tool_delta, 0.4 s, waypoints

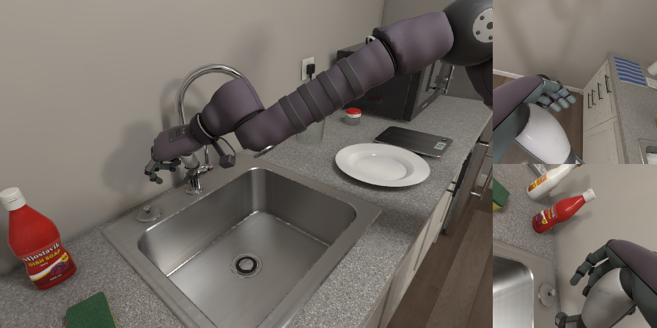R -187 348 553, -27 89 36, -95 -20 -22, 26, tips 15 13 139, 15 72 141, 7 35 80, -9 32 70, -22 32 63. L 430 55 -93, -55 61 57, 46 -36 82, 114, tips 15 24 137, 21 -109 141, 4 -109 141, -13 -110 136, -28 -111 118. Camera 1406, -3 50 87, 100 6 0

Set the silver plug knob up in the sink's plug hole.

R486563593496471472501t500499500i500500500m500500500r500500500l500500500 L500500500
